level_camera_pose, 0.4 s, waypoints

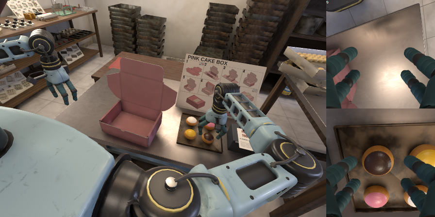R 254 535 471, -1 100 0, -97 -1 23, 61, tips 19 -39 131, 19 39 131, -19 38 132, -19 -39 131. L -380 427 531, 0 100 0, -83 0 56, 62, tips 18 39 131, 19 -39 131, -19 -39 131, -19 39 131. Base. Camera 1447, 5 66 75, 100 -8 0
R563634368499600500403499523061t500500500i500500500m500500500r500500500 L405607383500600500417500556062t500500500i500500500m500500500r500500500 B500500500

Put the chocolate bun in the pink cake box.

R564644368499600500403499523062 Lt500500499i500499499
